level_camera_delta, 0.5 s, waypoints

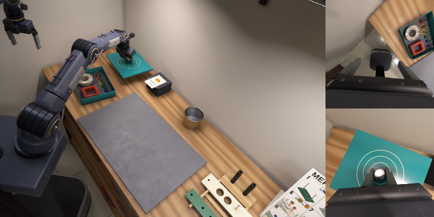R -119 830 1172, 21 91 37, 88 0 -48, 31. L -596 637 942, 0 100 0, 99 0 -11, 110. Base. Camera 1791, 9 73 68, 99 -12 0

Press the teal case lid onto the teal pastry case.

R404460411499504500469 L500500500 B500500500
